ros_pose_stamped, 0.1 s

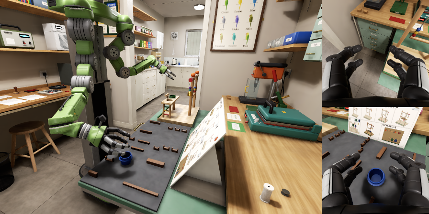R 495 -407 105, 77 49 -41, 54 -84 0, 66, tips 18 -41 147, 18 41 147, -18 41 146, -18 -41 146. L 382 509 281, 74 35 -57, 42 -91 0, 60, tips 18 38 147, 18 -38 147, -18 -38 146, -18 38 147. Base. Camera 844 -843 462, -37 87 -33, 91 40 3
right_pose: {position: {x: 0.4948, y: -0.4073, z: 0.1053}, orientation: {x: -0.804, y: -0.237, z: -0.523, w: 0.153}}
right_gripper: {position: 0.0656}
right_thumb: {thumb_x: 0.0182, thumb_y: -0.0411, thumb_z: 0.1466}
right_index: {index_x: 0.0184, index_y: 0.0406, index_z: 0.1469}
right_middle: {middle_x: -0.0184, middle_y: 0.0409, middle_z: 0.1465}
right_ring: {ring_x: -0.0184, ring_y: -0.0406, ring_z: 0.1463}
left_pose: {position: {x: 0.3817, y: 0.5088, z: 0.2807}, orientation: {x: -0.866, y: -0.191, z: -0.452, w: 0.101}}
left_gripper: {position: 0.0600}
left_thumb: {thumb_x: 0.0185, thumb_y: 0.0379, thumb_z: 0.1466}
left_index: {index_x: 0.0184, index_y: -0.0380, index_z: 0.1467}
left_middle: {middle_x: -0.0184, middle_y: -0.0379, middle_z: 0.1462}
left_ring: {ring_x: -0.0184, ring_y: 0.0376, ring_z: 0.1465}
base: {forward: 0.0000, left: 0.0000, turn_left: 0.000}

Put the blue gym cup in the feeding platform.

right_pose: {position: {x: 0.4960, y: -0.4075, z: 0.0838}, orientation: {x: -0.803, y: -0.239, z: -0.524, w: 0.157}}
right_gripper: {position: 0.0657}
right_thumb: {thumb_x: 0.0182, thumb_y: -0.0412, thumb_z: 0.1466}
right_index: {index_x: 0.0184, index_y: 0.0408, index_z: 0.1469}
right_middle: {middle_x: -0.0184, middle_y: 0.0412, middle_z: 0.1465}
right_ring: {ring_x: -0.0184, ring_y: -0.0407, ring_z: 0.1463}
left_pose: {position: {x: 0.3819, y: 0.5088, z: 0.2806}, orientation: {x: -0.865, y: -0.191, z: -0.452, w: 0.101}}
left_gripper: {position: 0.0603}
left_thumb: {thumb_x: 0.0185, thumb_y: 0.0380, thumb_z: 0.1460}
left_index: {index_x: 0.0184, index_y: -0.0384, index_z: 0.1461}
left_middle: {middle_x: -0.0184, middle_y: -0.0382, middle_z: 0.1463}
left_ring: {ring_x: -0.0184, ring_y: 0.0380, ring_z: 0.1466}
base: {forward: 0.0000, left: 0.0001, turn_left: 0.000}
